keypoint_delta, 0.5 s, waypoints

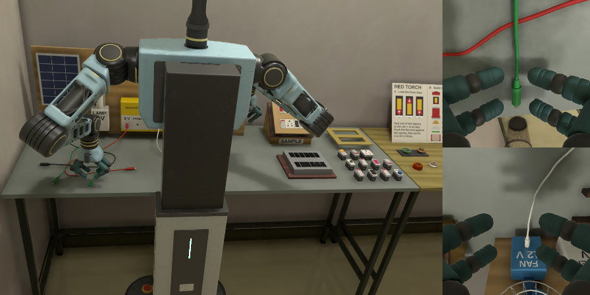R 159 697 1471, -2 99 17, -99 1 -16, 39, tips 19 -28 112, 19 28 112, -19 28 112, -19 -28 112. L -382 853 1210, 1 100 3, 100 -1 2, 19, tips 19 17 110, 19 -18 110, -19 -20 109, -19 21 109. Base. Camera 874, 5 49 87, 99 -10 0

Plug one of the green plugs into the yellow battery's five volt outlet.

R500500500505500500496500499t500500500i500501500m500500500r500500500 L501531498484500503515500505t500491499i500508499m500508499r500492499 B500500500
